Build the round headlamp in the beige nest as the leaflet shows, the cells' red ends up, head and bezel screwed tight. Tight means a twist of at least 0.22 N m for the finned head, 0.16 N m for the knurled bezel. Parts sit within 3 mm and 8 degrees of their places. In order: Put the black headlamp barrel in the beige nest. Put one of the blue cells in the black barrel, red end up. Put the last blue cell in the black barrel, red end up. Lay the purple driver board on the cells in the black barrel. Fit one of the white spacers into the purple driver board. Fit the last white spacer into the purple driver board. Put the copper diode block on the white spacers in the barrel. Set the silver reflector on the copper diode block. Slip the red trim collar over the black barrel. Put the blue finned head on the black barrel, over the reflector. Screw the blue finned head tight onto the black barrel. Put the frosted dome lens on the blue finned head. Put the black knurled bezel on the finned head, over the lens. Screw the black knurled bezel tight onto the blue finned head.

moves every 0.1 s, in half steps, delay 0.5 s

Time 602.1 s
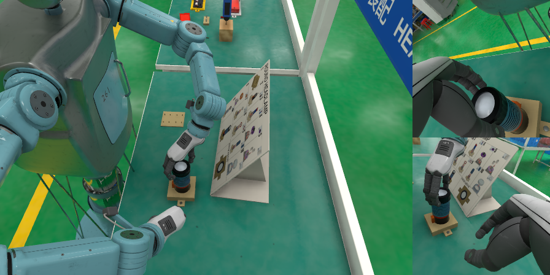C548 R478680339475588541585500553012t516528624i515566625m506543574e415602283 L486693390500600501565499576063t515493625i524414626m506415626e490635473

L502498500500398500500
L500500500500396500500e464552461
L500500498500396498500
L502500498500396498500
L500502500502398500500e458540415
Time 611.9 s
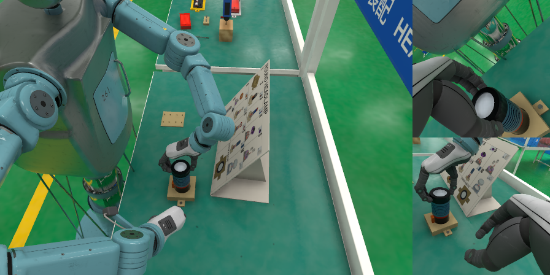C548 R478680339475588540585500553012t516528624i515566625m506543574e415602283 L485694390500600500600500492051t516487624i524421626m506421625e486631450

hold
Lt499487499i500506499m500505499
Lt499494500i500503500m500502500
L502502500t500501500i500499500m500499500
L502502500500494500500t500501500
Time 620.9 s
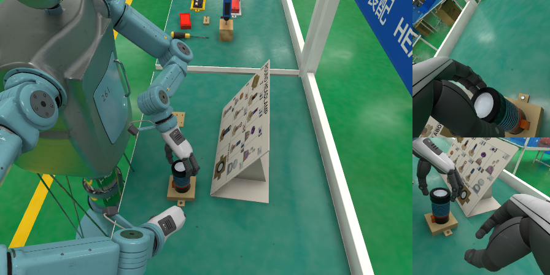C548 R478680339475588540585500553012t516528624i515566625m506543574e415602283 L485694390499600499417500556062t515492625i523415626m507414626e477657477

hold
L500500500t500497500i500501500m500504500
Lt500496500i500503500m500505500
Lt500496500m500505500
L502500500500506500500t500496500i500503500m500505500
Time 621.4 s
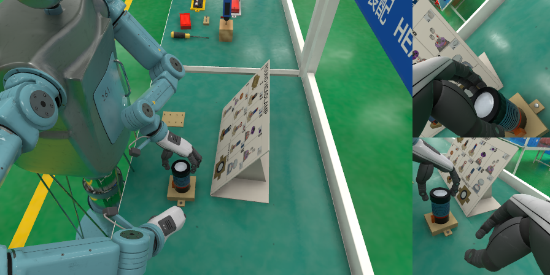C548 R478680339475588541585500553012t516528624i515566625m506543574e415602283 L485694391499600499400499504062t515492625i523415626m507414626e471660463

L502500500500524500500t500496500i500503500m500500499
L502500500500546500500t500501500i500504500
L502500500500572500500i500500499m500499500e536472563
L500502500500590500500t500490499i500504499m500506499
L500502500500600500500t501478497i500509499m500512498
L500500500500602500500t501470494i499513499m499515497e542444568
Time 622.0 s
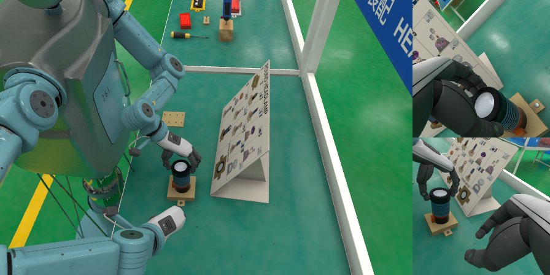C548 R478680339475588541585500553012t516528624i515566625m506543574e415602283 L485694391499600499400499506055t515488625i523417626m507418626e472660464

L500500500498604502500
L500500500500602502500t501470493i499515498m500516496
L500500500500598502500
L500500498500592502500
L502500498498588502500
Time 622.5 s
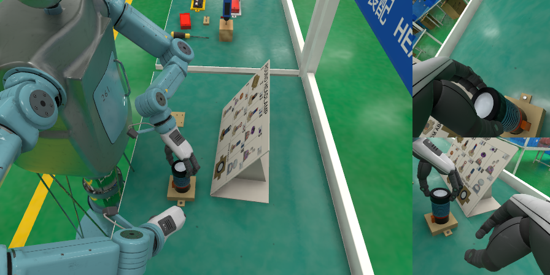C548 R478680339475588541585500553012t516528624i515566625m506543574e415602283 L485694390499600500424499566052t516487625i524420625m506420625e480652479

L502500498498586500500
L500500498500588500500
L498502498500594500500
L498500498500594502500
L496500498500580502500
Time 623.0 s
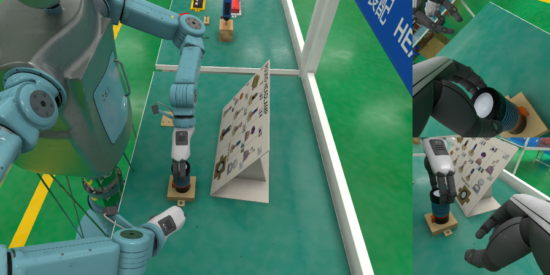C548 R478680339475588540585500553012t516528624i515566625m506543574e415602283 L485694390499600501504499600050t516485624i524420625m507420625e490635485

L496500498500556500500
L496500498500528500500
hold
hold
L498500500500524500500
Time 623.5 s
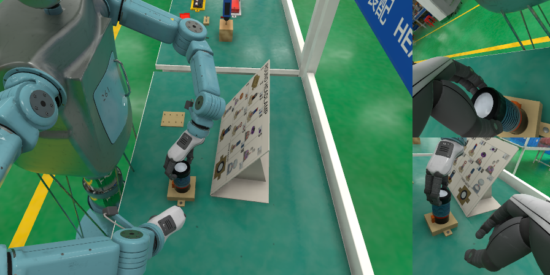C548 R478680339475588540585500553012t516528624i515566625m506543574e415602283 L486694390500600501575500566050t516486624i524421625m507420625e490634471

L498500500500542500500
L498500498500532500500
hold
hold
L498500502502524500500
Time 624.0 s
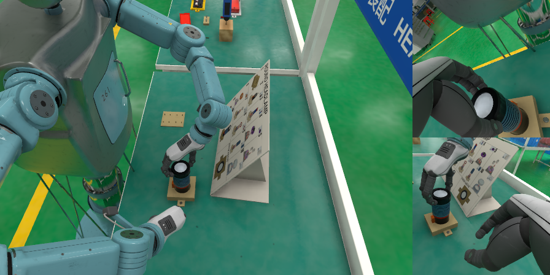C548 R478680339475588540585500553012t516528624i515566625m506543574e415602283 L485694390500600501589500545050t516486624i524421625m507420625e489633464

L498500500502542502500
L500500498500532502500
L500500500500514500500
hold
L498500500
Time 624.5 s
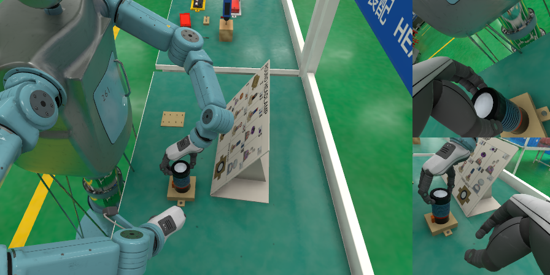C548 R478680339475588540585500553012t516528624i515566625m506543574e415602283 L485694390501600500596499527050t516486624i524421625m507420625e488633458

hold
hold
L500500500500522500500
L500500500500542500500e486484455
L498500498500534500500
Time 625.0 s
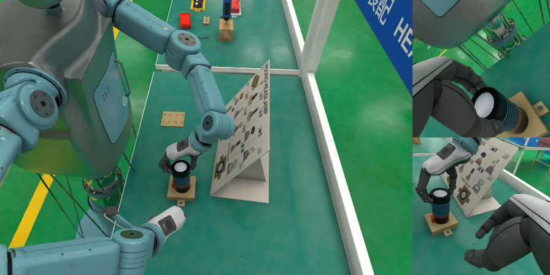C548 R478680339475588540585500553012t516528624i515566625m506543574e415602283 L486694390501600501600499507050t517486625i524421625m507421625e486632452

hold
hold
hold
hold
Lt496470493m500514497
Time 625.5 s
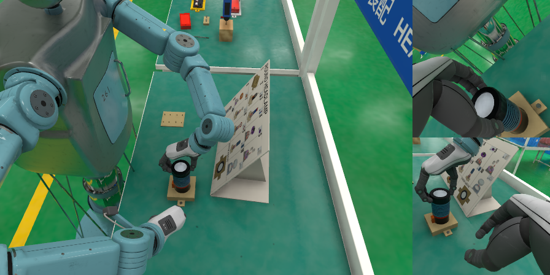C548 R478680339475588540585500553012t516528624i515566625m506543574e415602283 L485694390501600501600499493050t518486625i524421625m507421625e485631447

L500500500500506502500
L500500500500524502500
L498500500500540500500
L498500500500532500500
hold
Lt495470493
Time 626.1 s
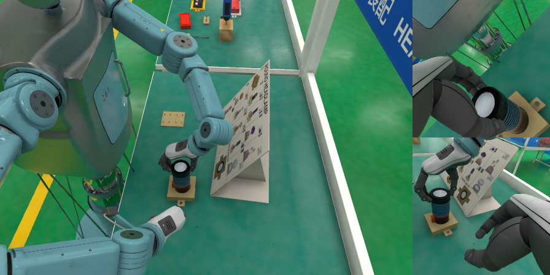C548 R478680339475588541585500553012t516528624i515566625m506543574e415602283 L485694390501600501599499488050t519486625i524421625m506422625e484630446

hold
hold
Lt497484498i499507500m500507499
Lt501500500i500500501m500501500
L498500500500500500500t500501500i500499500m500499500
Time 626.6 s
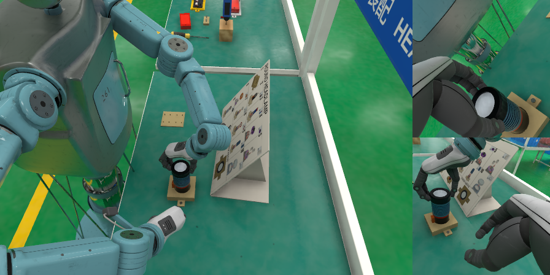C548 R478680339475588540585500553012t516528624i515566625m506543574e415602283 L485694390500600500595500468050t519486625i524421625m506422625e481629440

Lt500501500i500499500m500498500
Lt499501500i500498500m500498500
L502500500500496500500t499502500i500497500m500497500
L500500500500476500500t498505500i500495500m500495500
L500500500500456500500t496504500i500497500
L502500502500436500500t497502500e530510562
L502500502500426500500t498499500
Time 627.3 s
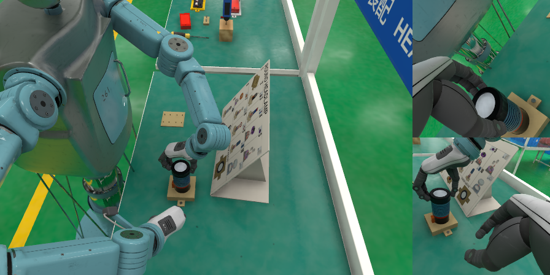C548 R478680339475588540585500553012t516528624i515566625m506543574e415602283 L485694390500600500595500469055t519489625i524419626m506420626e481629441

L500500500500420500500
L500500500500418500500
L500500502500418502500e516510585
L500500502498422502500
L500500500498430500500
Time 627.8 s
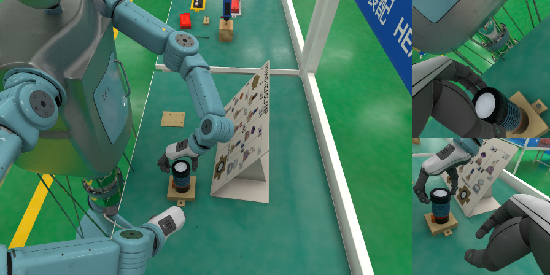C548 R478680339475588541585500553012t516528624i515566625m506543574e415602283 L485694390501600501600499504064t516493625i524415626m506415626e485631448

L500500500498442500500
L500500500500466502500
hold
L500500500
hold
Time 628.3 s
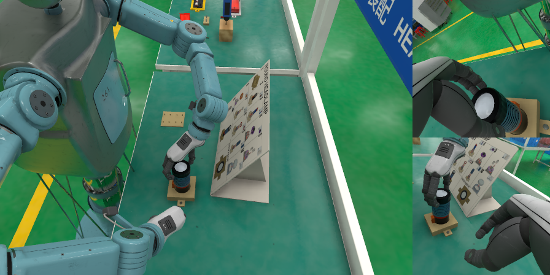C548 R478680339475588541585500553012t516528624i515566625m506543574e415602283 L485694390500600501573499569063t516492625i524415626m506415626e490634470

hold
Lt499496500i500502500m500505500
hold
Lm500505500
Lt500501500i500502500m500505500
Li500503500m500506500
Lm500501500
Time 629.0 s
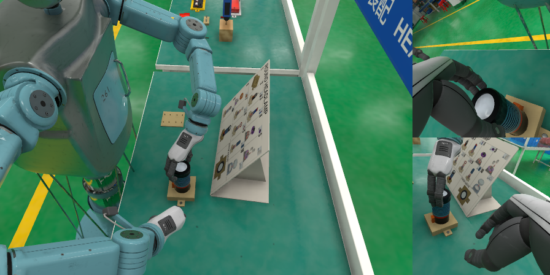C548 R478680339475588540585500553012t516528624i515566625m506543574e415602283 L485694390499600501557500582063t516492625i524415626m506415626e490634477

Li500504499
Lt500501499i500505499
Lt500501500i500505500
Lt500496500i500502500m500503499
Lt501484499i500507499m500508498
Lt502473496i499512498m500513496
Lt502471495i499514497m500514496
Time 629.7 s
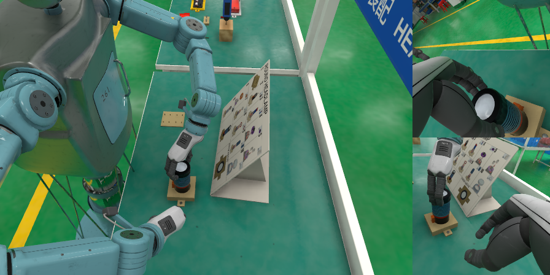C548 R478680339475588541585500553012t516528624i515566625m506543574e415602283 L485694390499600501557500582056t515491625i523420626m506420626e490634477

Lt502470494i498516497m500516496
Li498517497
Lm499516496
hold
L500500500500504500500
L500500500500522498500
L498500498500538500500
L498500498500532500500e500496474
L498500500t496470494m501514496
hold
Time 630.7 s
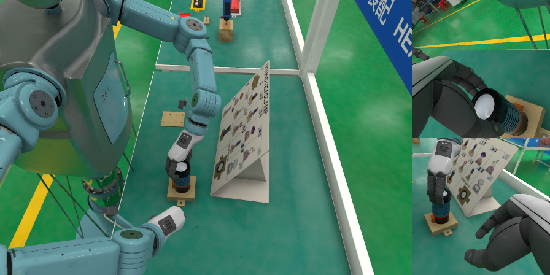C548 R478680339475588540585500553012t516528624i515566625m506543574e415602283 L485694390499600501557500582050t516488625i524423625m506423625e490634477

Lt492470494i500517497
hold
L498500502500514500500t490470493
L498500500500536500500
L496500500500540500500
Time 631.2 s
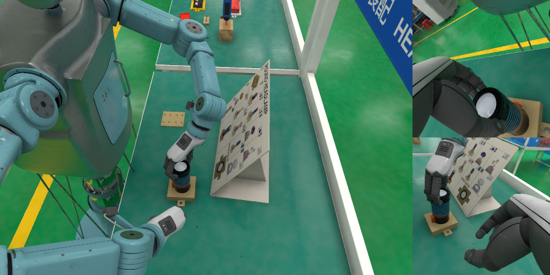C548 R478680339475588541585500553012t516528624i515566625m506543574e415602283 L485694390500600501571500570050t522489625i522423625m505425625e490634472

L496500502500526500500t488470493
hold
Lt485470493
L496500502
L496500502502508500500t484470493
L496500502500520500500
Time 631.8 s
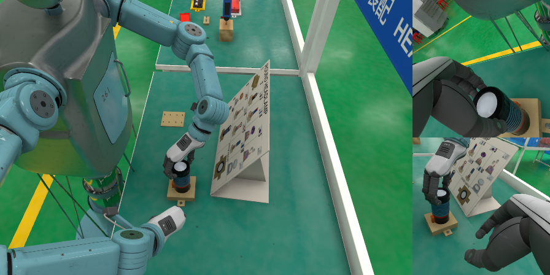C548 R478680339475588541585500553012t516528624i515566625m506543574e415602283 L485694390500600500582500558049t522488624i523422626m505426625e490634468

L496500504500532500500t482470493i500517497
L496500504500528500500
Lt488471493i500518496m502510497
Lt500476495
L500502502t510478496i497522495m500510498
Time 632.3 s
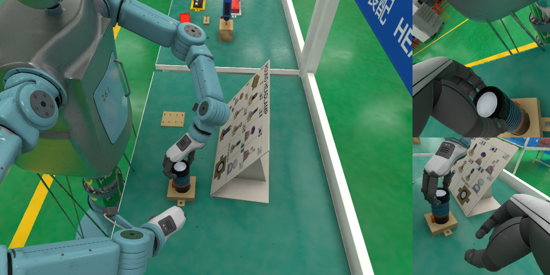C548 R478680339475588541585500553012t516528624i515566625m506543574e415602283 L485694390500600501584500555049t521488624i523422626m504426625e490634467

Lt518480496i496518497m499511498
L502502504502512500500t517479496i496518497
L505504506502532500500t517477495i496519496m500510497
L505504506502536500500t514476494i497520495m500509497
L503504508502522500500i498522495m500509497
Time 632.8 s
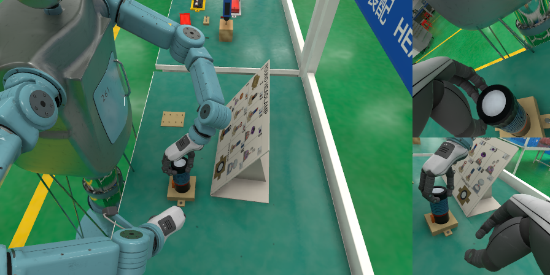C548 R478680339475588540585500553012t516528624i515566625m506543574e415602283 L485694390500600500590500543027t498473621i526427625m506435622e489634463

hold
hold
Lt509474492i497524494m500506498
L503506512502504498500i497525493
L505506512502522498500e496490480
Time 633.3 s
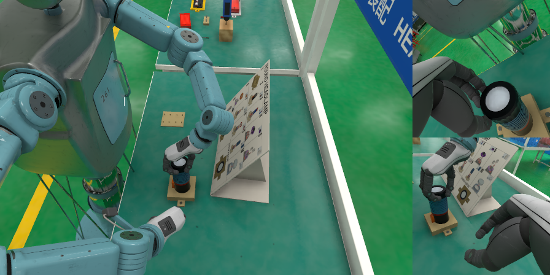C548 R478680339475588541585500553012t516528624i515566625m506543574e415602283 L485693389499600500597501525022t507472622i524428626m506442622e488633457

L505508512502540498500t511476492i497526493m500506498e490486461
L509506513504532498500
Lt510486495
hold
hold
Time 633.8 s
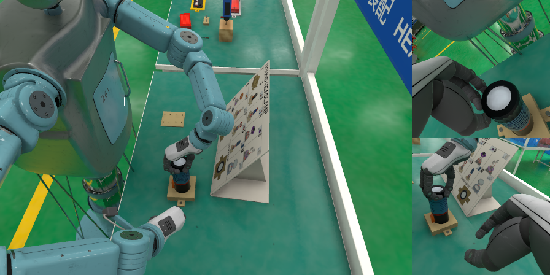C548 R478680339475588541585500553012t516528624i515566625m506543574e415602283 L484693389499600500598501521011t506465621i524429627m506448621e487633456

hold
hold
L513508513502522498500
L513508511502540498500
L513508511502532496500
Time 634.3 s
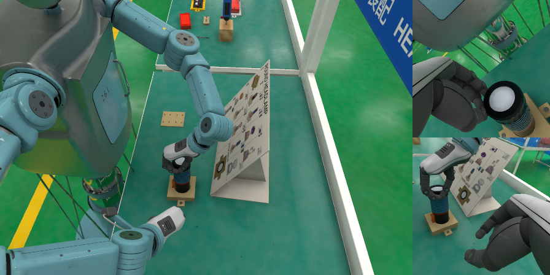C548 R478680339475588541585500553012t516528624i515566625m506543574e415602283 L484693389499600500600501504003t508459620i524434626m507448622e486630450

Lt507485494i498518494m499509496
Lm499510497
hold
L517508511502500498500
Lm498510495
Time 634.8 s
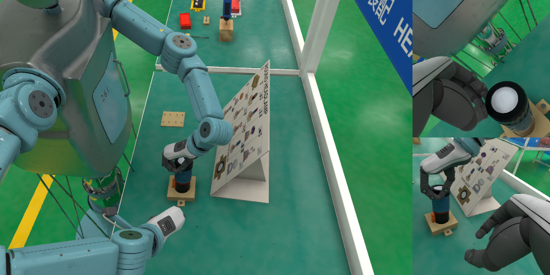C548 R478680339475588541585500553012t516528624i515566625m506543574e415602283 L484693389499600500599501487000t511457620i523440625m507447622e484630445

hold
hold
L515508511502516496500
L515508511502532496500
L517508511502532496500e476524476
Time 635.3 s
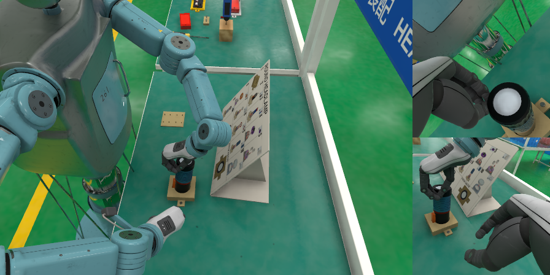C548 R478680339475588541585500553012t516528624i515566625m506543574e415602283 L484693389499600500599501484000t514454620i524445624m507447624e483630444

L519508512t503490495i498511496e483530491
hold
hold
hold
L515510513
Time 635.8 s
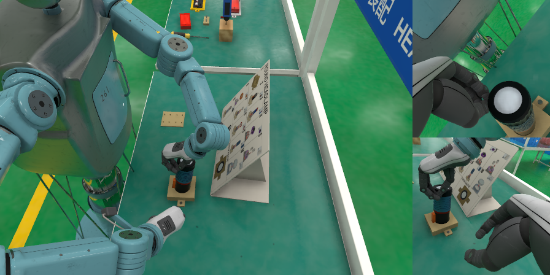C548 R478680339475588541585500553012t516528624i515566625m506543574e415602283 L483693389499600500595501470000t515453619i524445624m506448624e482629441

L513510513t501497499i499505498m500502498
L513510513502498498500t500517504i501488501m500487501e507496507
L513508513t499535506i502474502m501474503e509494509
Lt500537506i501474502m501470502e505498510
L513508509500494498500t502544505i500477500m500477501
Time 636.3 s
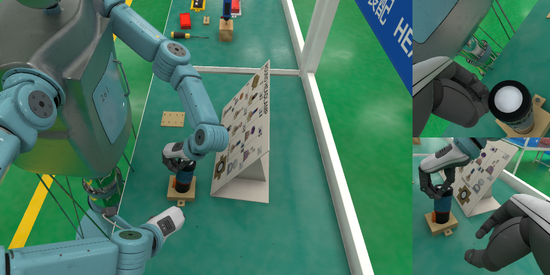C548 R478680339475588541585500553012t516528624i515566625m506543574e415602283 L484693389500600500594500466000t516452619i523446624m506449623e479633439

L513510507502474498500t506541500i499489499m499487499
L509506505502452500500t509531497
L502500502500436500500t505513498m500498500
L500500500498424500500t500493501e525522578
L500500500498420500500t498486502
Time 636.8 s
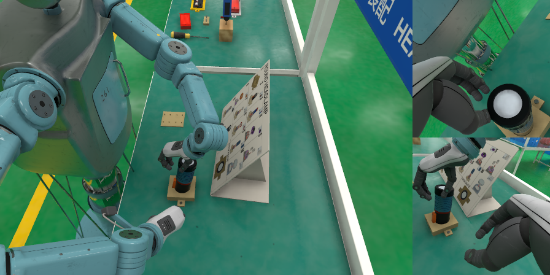C548 R478680339475588541585500553012t516528624i515566625m506543574e415602283 L484693390500600500594500466033t510471623i525423626m507423626e480632441

L500500502500420502500t499485502e520516587
L496502502500418502500t503487501
L498500502500420500500t504489501
L498500500498430500500t505491500
L496502502498442502500
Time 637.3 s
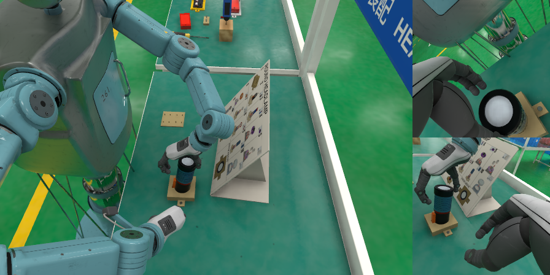C548 R478680339475588541585500553012t516528624i515566625m506543574e415602283 L486694390501600501599499517075t515504623i524415625m506414625e485636453

L494502501498466502500t507494500
Lt508495500
L494502501500498500500t509496501
Lt509497501
Lt509498501
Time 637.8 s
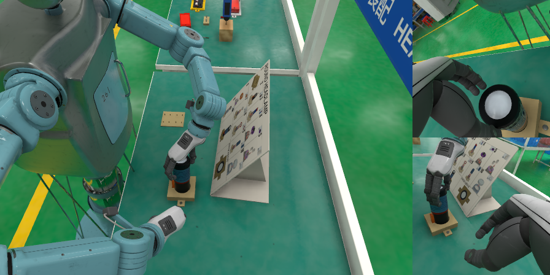C548 R478680339475588541585500553012t516528624i515566625m506543574e415602283 L486694390500600501566499575062t511491624i524415625m507414625e487641473

hold
Lt508498500
Lt502499500i500506500m500505500
Lt501500500
Lt499500500m500505500
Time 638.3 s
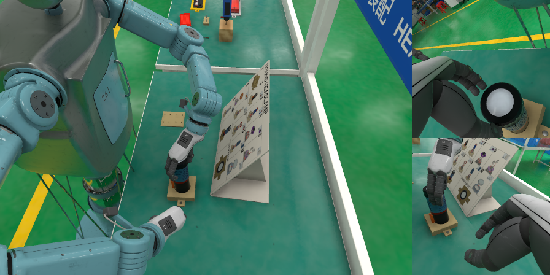C548 R478680339475588541585500553012t516528624i515566625m506543574e415602283 L486693391500600501558500581060t514490624i524415625m507414625e487642477

Li500505500m500505500
Lt501500500i500505500m500505500
Li500505500m500505500
Li500504500m500505500
Li500504500m500505500
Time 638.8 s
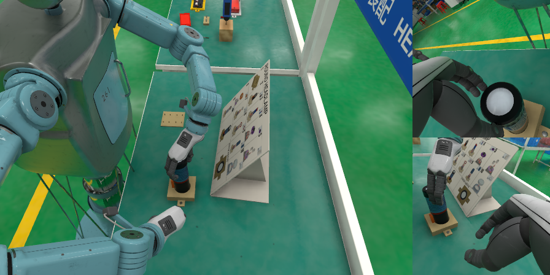C548 R478680339475588541585500553012t516528624i515566625m506543574e415602283 L486694391500600501558500581057t514491624i524420625m507419625e487642477

Li500504500m500505500
Li500504500m500505500
Li500504500m500505500
Li500504500m500505500
Li500504500m500505500
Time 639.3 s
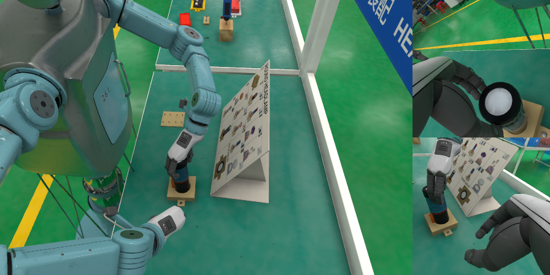C548 R478680339475588540585500553012t516528624i515566625m506543574e415602283 L485694391500600501558500581051t514491624i524426625m507426625e487642477

Li500499500m500505500
Lm500505500
Lm500505500
Lm500505500
Lm500505500
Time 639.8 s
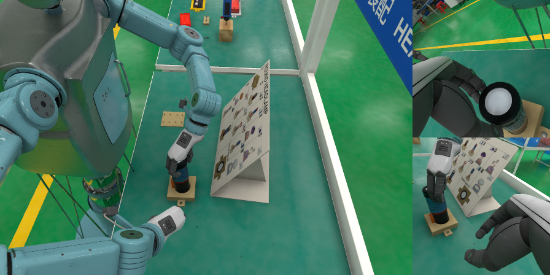C548 R478680339475588540585500553012t516528624i515566625m506543574e415602283 L485694391500600501559500581044t514492624i524431625m506433625e487642477

Lm500505500
Lm500505500
Lm500506500
Lt501495500m500501499
Lt502486499i499505499m499504497
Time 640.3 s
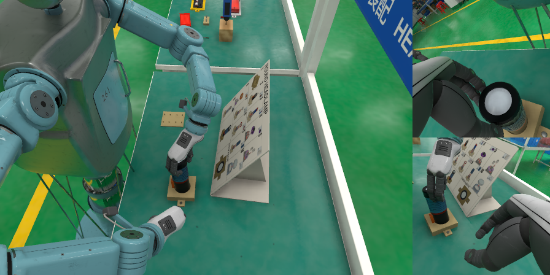C548 R478680339475588540585500553012t516528624i515566625m506543574e415602283 L485694391500600501559499581041t514491624i524430625m506441625e487642477

Lt502475497i499510498m499508495
Lt503468493i498514496m499513492
Lt503471494i498514496m499511494
Lt504476494i498519494m499510496
Lt504483495i499515496m499507499
Lt503488496i499512497m499507499
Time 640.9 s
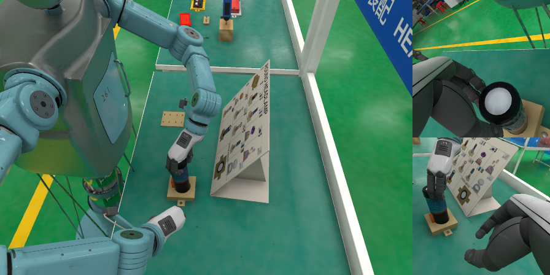C548 R478680339475588541585500553012t516528624i515566625m506543574e415602283 L486694391500600501559499581037t514490624i524430625m506445625e487642477

Lt502488496i499510498m499507498
Lt502488496
L498502504502504500500
L498502504502522500500t502483494i499514496m499506497
L498504504502538500500i499514496
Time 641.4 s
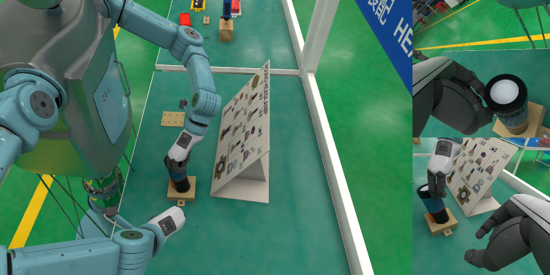C548 R478680339475588541585500553012t516528624i515566625m506543574e415602283 L486694390500600500558500581000t515464620i522441623m505458620e487642477

L496504504500532500500
hold
Lt500494497
L501504512t500492497i498513495m500499499
hold
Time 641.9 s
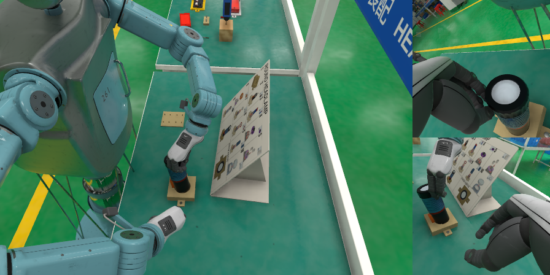C548 R478680339475588541585500553012t516528624i515566625m506543574e415602283 L485694390500600500563500578000t516462621i522443624m505460621e487641475

L499504512504514500500m500503498e503490492
L499504514504534500500i497514495m499504499e503486472
L499506514504538502500t500493497m500500499e501488468
L499506514504524502500t500492497
Lt500498500i498511496m500496501
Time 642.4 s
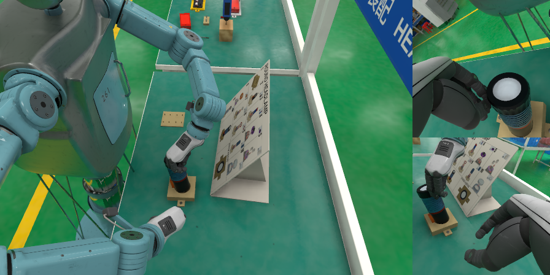C548 R478680339475588541585500553012t516528624i515566625m506543574e415602283 L485693389500600499573501569000t518453618i523445624m505463619e487641472

Lt499506502i499506498m501494504
Lt498513504i500503499m501491505
Lt498515504i501502500m501491505
L500500502500500500500
Lt498508502
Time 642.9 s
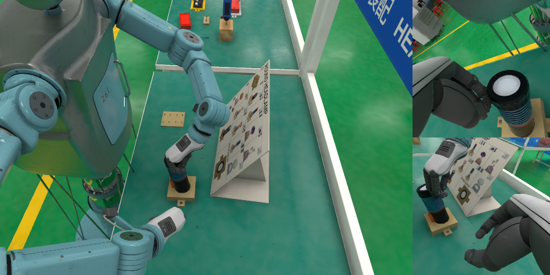C548 R478681339475588541585500553012t516528624i515566625m506543574e415602283 L485693388500600499585501553000t517452618i523446625m505462619e487639466

Li500502499
hold
Lt500499500i500502499
Lt500501501i500500499m500498501
Lt500511502i501487502m501483503
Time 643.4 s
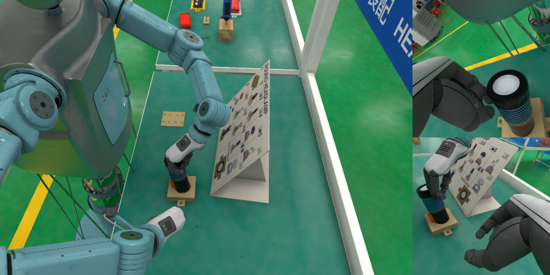C548 R478680339475588541585500553012t516528624i515566625m506543574e415602283 L485693388500600499585501553001t516465623i523446626m506453624e487639466

Lt500526502i502471502m501468503
Lt500531500i503465501m500459500
Li501472498
Li498483498m499482498
hold
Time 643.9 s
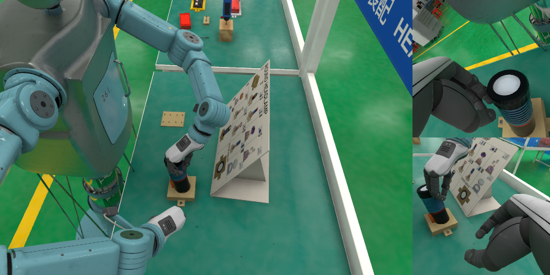C548 R478680339475588541585500553012t516528624i515566625m506543574e415602283 L485693388500600499585501553005t515468624i524446625m506450625e487639465

Li499497499
hold
hold
hold
hold
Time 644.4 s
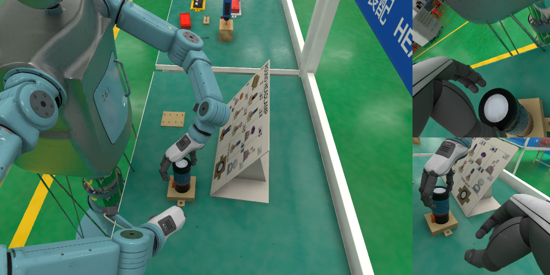C548 R478680339475588540585500553012t516528624i515566625m506543574e415602283 L485693389500600500585501553078t515500624i525407626m506407626e487639466

L500502504500488500500t500496500i500504500m500501499
L503504508502478500500t500493500i500507500m500504499
L503504510502468500500m500505500
L503502508500464500500t500495500i500504500m500505500
L500502504500462500500t500499500m500501500
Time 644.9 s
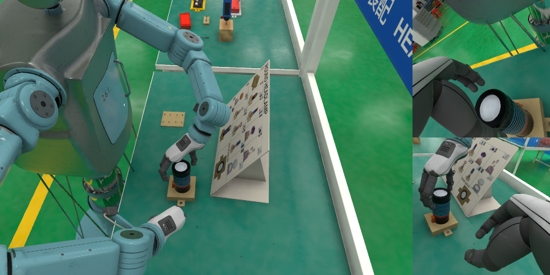C548 R478680339475588540585500553012t516528624i515566625m506543574e415602283 L485693389500600499585501553080t515501624i524406625m506405626e487639466

L500500500500462500500t500494500i500503500m500502500
L500500500500464500500t500499500i500501500m500503500
L500500500500468500500e500498526
L500500500500482500500
hold
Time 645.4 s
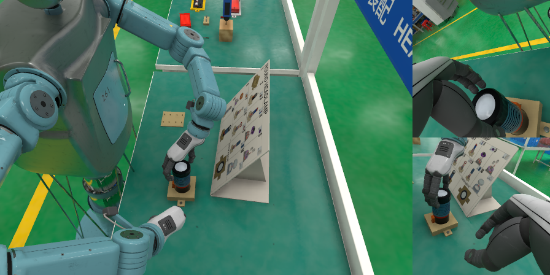C548 R478680339475588541585500553012t516528624i515566625m506543574e415602283 L485694390500600500569500572067t515494624i524413625m506411625e487640473

hold
Lt500496500i500504500m500503500
Lt500494500i500506500m500505500
hold
Lt500500501i500505500m501505500
